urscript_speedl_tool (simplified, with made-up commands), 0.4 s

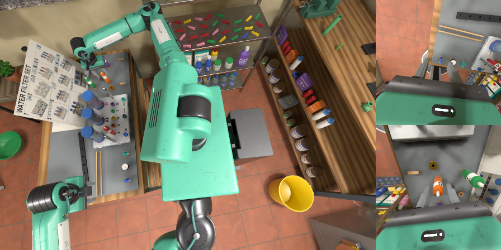R -513 834 593, 0 100 0, -95 0 -31, 42. L -389 706 -44, 0 100 0, -21 0 98, 50. Base. Camera 1836, -1 95 31, 100 1 0

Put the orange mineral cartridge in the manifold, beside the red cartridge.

right: speedl(in_tool([0.002, -0.002, 0.052, 0.00, 0.00, 0.00]), a=5)
right: rq_move(158)
left: speedl(in_tool([0.000, 0.000, 0.000, 0.00, 0.00, 0.00]), a=5)
left: rq_move(140)
set_base([0.000, 0.000, 0.000])
